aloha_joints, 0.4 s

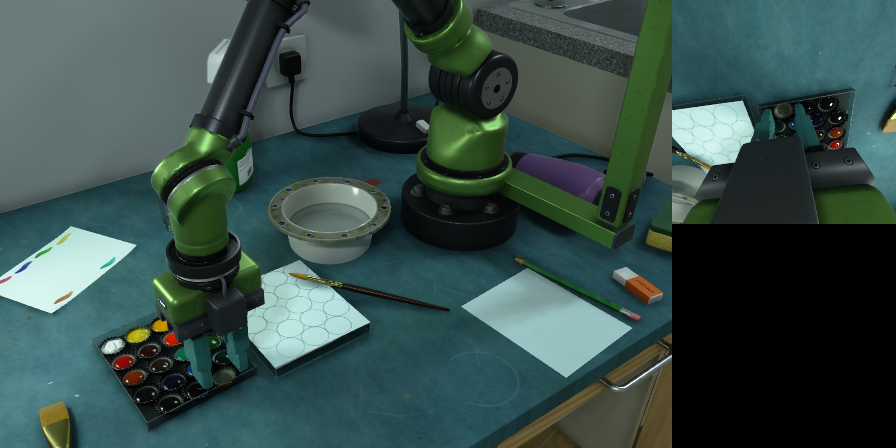R joints 4 38 16 100 -28 51 -83, 436 62 22, 0 0 -100, 100 -3 0, 31. Camera 654 544 525, -52 -66 -54, -78 62 -1
[0.073, 0.663, 0.281, 1.746, -0.485, 0.897, -1.450, 0.33]

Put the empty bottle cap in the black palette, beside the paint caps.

[0.078, 0.636, 0.288, 1.742, -0.485, 0.932, -1.468, 0.33]
